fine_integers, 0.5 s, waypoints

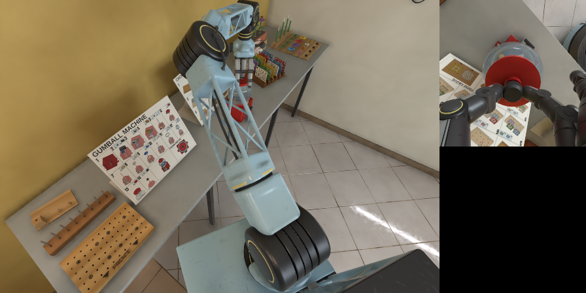R 854 -288 277, 0 0 -100, -95 33 0, 24, tips 0 -25 175, 30 95 177, 0 23 178, -30 100 175. Base. Camera 9 176 918, 56 -23 -80, -38 -93 0
85417,-28816,27732,-18247,25574,85,2441,0,-2516,17522,3034,9451,17660,0,2255,17760,-3034,9965,17472,0,0,0

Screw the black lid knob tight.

85381,-28919,27663,-21354,23004,115,998,0,-2523,17524,3034,9415,17676,0,2198,17758,-3034,9938,17486,20,1,6
